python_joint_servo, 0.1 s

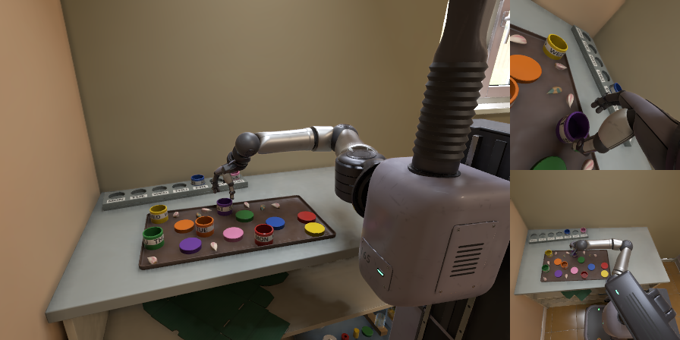R joints 84 116 96 122 -121 -72 65, 336 -491 74, 0 0 -100, 60 -80 0, 60, tips 13 2 104, 20 75 105, 5 75 105, -8 33 55. Torso joints 728. Base. Camera 393 345 461, -18 -92 -35, -98 19 0
arm.servo_j([1.473, 2.018, 1.673, 2.126, -2.104, -1.258, 1.139])
arm.gripper.move(0.060)
arm.move_thumb(0.013, 0.002, 0.104)
arm.move_index(0.020, 0.075, 0.105)
arm.move_middle(0.005, 0.075, 0.105)
arm.move_ring(-0.008, 0.033, 0.055)
torso.move(0.728)
base.move(0.000, 0.000, 0.000)

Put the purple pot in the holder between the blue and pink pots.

arm.servo_j([1.472, 2.016, 1.668, 2.124, -2.105, -1.252, 1.141])
arm.gripper.move(0.061)
arm.move_thumb(0.013, 0.003, 0.105)
arm.move_middle(0.005, 0.076, 0.105)
